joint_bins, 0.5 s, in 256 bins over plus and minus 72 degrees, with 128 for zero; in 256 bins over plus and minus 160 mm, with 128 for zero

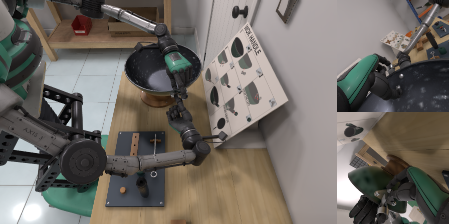R joints 42 32 -45 45 139 -88 69, 514 -142 110, -3 83 55, -3 55 -83, 0, tips 7 41 125, 24 52 126, 7 44 72, -10 41 65, -21 40 59. L joints 69 18 -79 71 124 -37 -66, 516 -145 144, 4 -50 -87, -7 86 -50, 44, tips 15 -9 125, 15 -92 125, 6 -45 63, -10 -43 56, -22 -42 51. Torso joints 304. Base. Camera 341 -604 646, 17 60 -78, 96 -29 -1

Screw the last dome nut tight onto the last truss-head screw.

128 128 128 128 128 128 128 0 130 127 127 127 130 128 128 128 128 128 128 128 128 128 128 128 128 128 128 128 128 128 78 128 128 128 128 128 128 128 128 128 128 128 128 128 128 128 128 128 128 128
